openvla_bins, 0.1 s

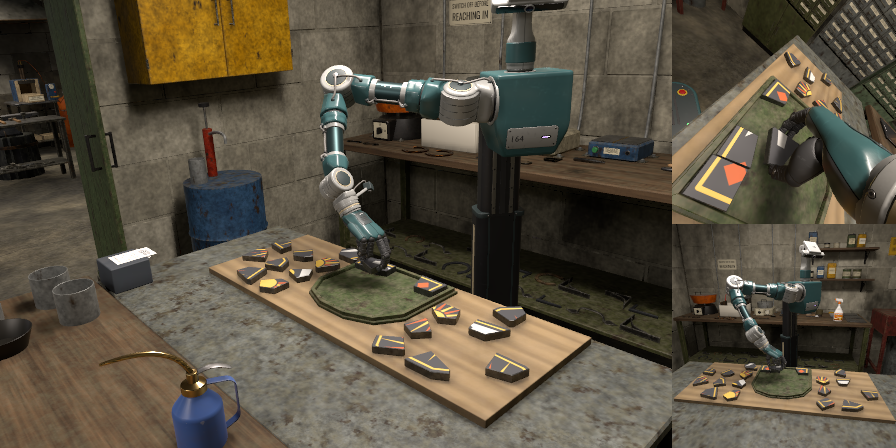R 95 99 1429, 6 95 32, 69 19 -70, 48, tips 15 15 124, 24 78 125, 7 78 125, -10 42 56, -22 42 51. Base. Camera 636, -6 -95 -32

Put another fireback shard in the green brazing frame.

127 130 131 128 132 129 89 128 128 128 128 128 128 128 128 128 128 128 128 128 128 128 128 128 128
